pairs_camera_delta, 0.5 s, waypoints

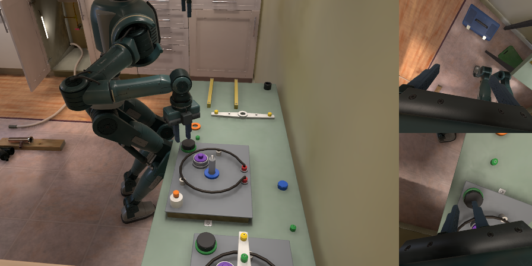R -57 12 1076, 0 80 60, 88 -28 38, 30. L -71 -661 1735, 0 81 59, 28 57 -77, 110. Base. Camera 741, 0 -81 -59

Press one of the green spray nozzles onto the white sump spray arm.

R: position x=+0 y=+0 z=+0 rotation rx=+0.0 ry=+0.0 rz=+0.0 | L: position x=+0 y=+0 z=+0 | base forward=-29 left=+48 turn_left=+12.5
